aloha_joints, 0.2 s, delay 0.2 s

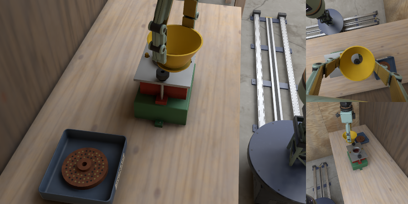R joints -32 26 110 1 43 51, 613 368 1108, 0 2 -100, 34 94 2, 133. Torso joints 164. Camera 543 1009 1555, 13 -69 -72, -98 -19 1
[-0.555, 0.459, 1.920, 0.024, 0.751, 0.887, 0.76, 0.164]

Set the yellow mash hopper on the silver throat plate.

[-0.434, 0.467, 1.971, -0.003, 0.709, 0.573, 0.74, 0.164]
